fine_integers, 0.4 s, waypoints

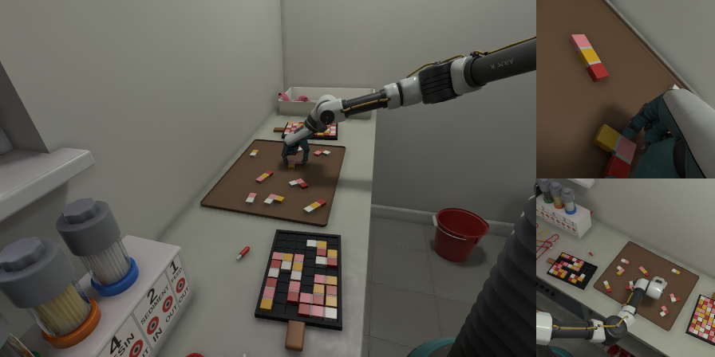R 363 -721 21, 2 -1 -100, 92 -40 2, 26, tips 15 17 124, 15 74 125, 7 44 71, -10 40 63, -21 39 56. Base. Camera 678 130 526, -20 -82 -53, -96 28 -7
36290,-72132,2071,26141,17098,169,2646,1520,1749,12420,1512,7417,12530,654,4373,7095,-1005,3987,6276,-2103,3916,5637,0,0,0

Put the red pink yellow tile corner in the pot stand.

36597,-71529,4618,26143,17098,177,1146,1517,2989,12225,1610,6242,12340,655,4378,6693,-1002,3992,5875,-2013,3992,5404,0,1,1
